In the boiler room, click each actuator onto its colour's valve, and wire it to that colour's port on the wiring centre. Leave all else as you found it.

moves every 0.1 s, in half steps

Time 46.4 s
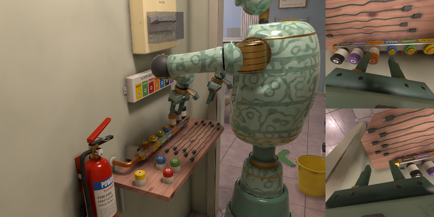C517 R565617642468594515453498412052e653580646 L512617580477595521430499429052e500541505

L463534374498484501500
L463534374500482500500
L466536375500484500500
L467536377499484498500
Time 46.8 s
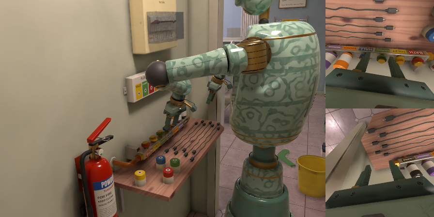C517 R565617642468594515453498412052e653580646 L505624555475595519438500421052e497544481

L464534376497484499500e513504390
L464534376498484501500e522500388
L466532382500484500500e528500394
L470530389500486500500
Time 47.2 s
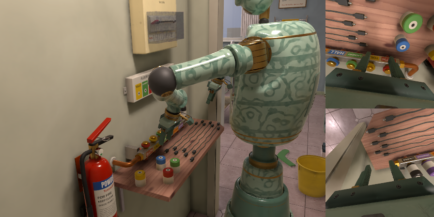C517 R566617642468594515453498412052e653580646 L498631529474595516448500415052e501544458

L475524411498488501500
L481516436498492501500
L490510463
L496504485500498500500
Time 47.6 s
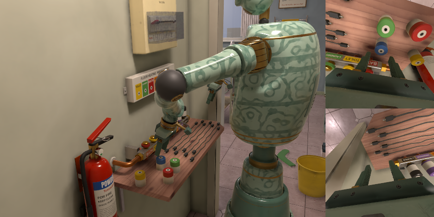C517 R566617642468594515453498412052e653580646 L494635515473595514453499412052e506544446

hold
hold
hold
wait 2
L503498501
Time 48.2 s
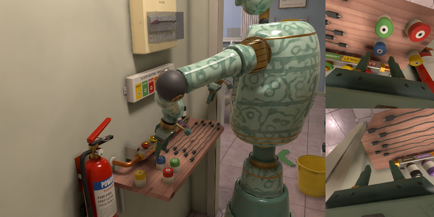C517 R566617642468594516453498412052e653580646 L494635515473595514453499412052e507544446

hold
hold
hold
L498512501
L497528503
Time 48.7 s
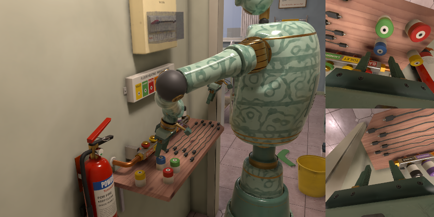C517 R566617642468594516453498412052e653580646 L494636515473595514453499412052e506545446

L497544503
L499552503
L501548502
L500536500
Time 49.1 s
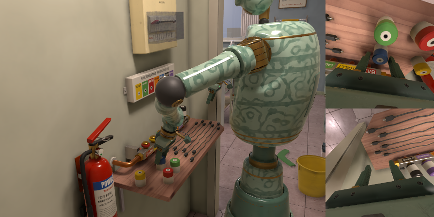C517 R566617642468594515453498412052e653580646 L494645515473595513453499412052e506550450

L499518498
hold
hold
L500498500500500500460
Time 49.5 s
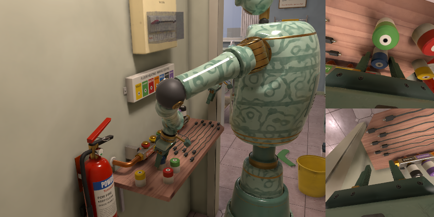C517 R566617642468594516453498412052e653580646 L494648515473595514453499412052e506552450

L500500500500500500460
L500500500500500500460
L502500499500500500490
L502500499500500500490
L500500500500500500490
L500500500e496494506
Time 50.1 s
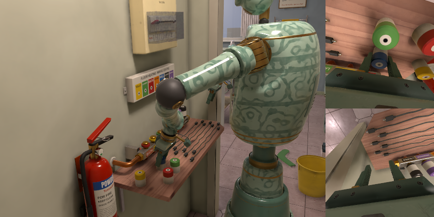C517 R566617642468594516453498412052e653580646 L494648515473595514453499412041e506552450

hold
hold
hold
hold
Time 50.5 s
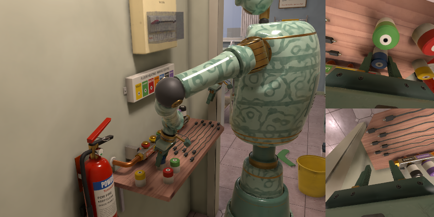C517 R566617642468594515453498412052e653580646 L494648515473595514453499412041e505551451

L502480499
L502458504
L503428523500502500500
L505410546500506500500
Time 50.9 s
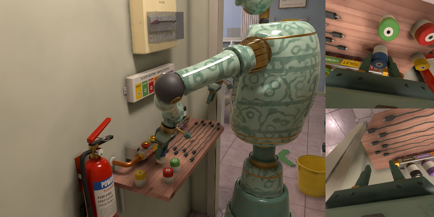C517 R566617642468594516453498412052e653580646 L494637518473595514452499412041e505547450

L507412582500508500500
L511426611500512500500e462470588
L513440627501512502500
L513452632501514502500
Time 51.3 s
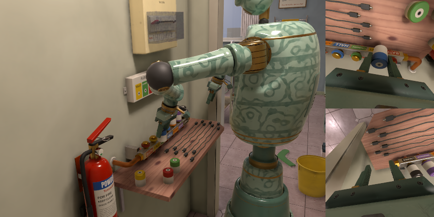C517 R565617642468594516453499412052e653580646 L496623541473595516446499416041e499541465

L517466634500514500500
L517478636500514500500
L518490632502512499500
L516502619502510499500
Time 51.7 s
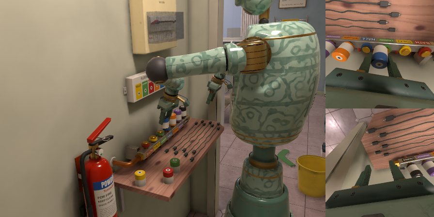C517 R566617642468594516453499412052e653580646 L499620569475595518438499421041e497541490

L514510588
L509512557
L502510525
L499504507
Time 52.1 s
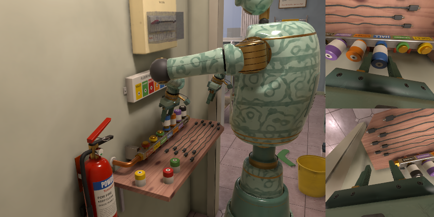C517 R566617642468594515453498412052e653580646 L500622579475595519437499422041e500544503

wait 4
L501500497
hold
hold
L499498498
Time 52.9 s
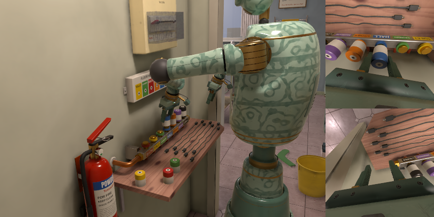C517 R566617642468594515453498412052e653580646 L500622579475595519437499422041e499544503

hold
L500500500
L502504499
L504508498
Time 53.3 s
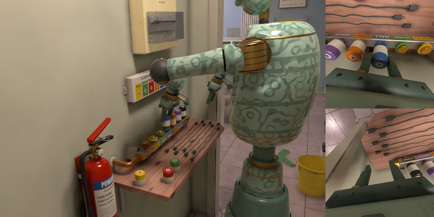C517 R566617642468594515453498412052e653580646 L500622579475595519437499422041e500544503

L502512499
L500516500e502502506
L499518498e502504504
L499518498
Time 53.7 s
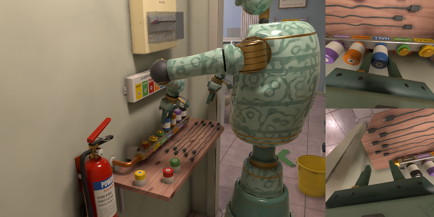C517 R566617642468594516453498412052e653580646 L500625579475595519437499422041e500545503

L501522497
L501528497
R498500501 L499536498
L499538498
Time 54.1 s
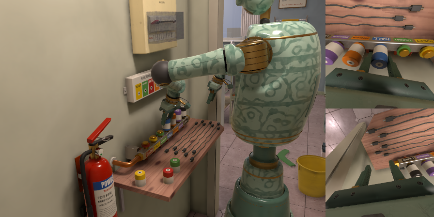C517 R566617642468593516453498412052e653580646 L500626579475595520437499422041e500546503

L499528498
L499518498
L499508498
L499500498
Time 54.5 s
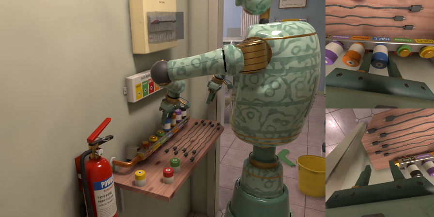C517 R566617642468594515453498412052e653581646 L500626579475595519437499422041e500546503

L499498498
hold
hold
L499498498499500498511
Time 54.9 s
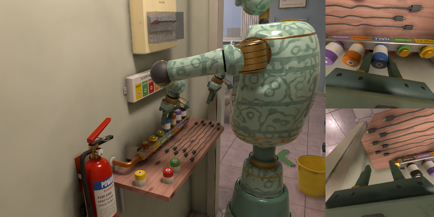C517 R566617642468594515453498412052e653580647 L500626579475595519437499422043e500546503

hold
hold
hold
L507492497
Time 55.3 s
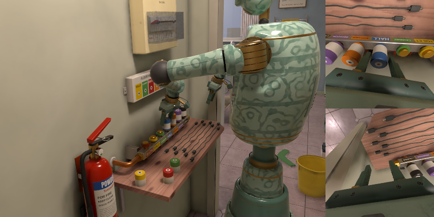C517 R566617642468594516453498412052e653580647 L500626579476595519437499422052e500546503

L515480494
L524464481501498502500
L538448462501496502500
L538458436500494500500
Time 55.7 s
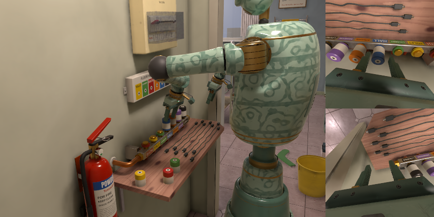C517 R566617642468594515453498412052e653580647 L506617573474595519438499421052e498541500

L524490405500492500500
L511520384499490498500
L504534378499490498500
L502540377497490499500
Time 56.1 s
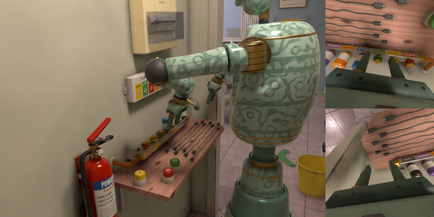C517 R565617642468594515453498412052e653580646 L508620553474595518443500418052e496541482

L502540379497490499500e513518394
L502540379500490500500e521512391
L502540379500490500500
L502538384497492499500
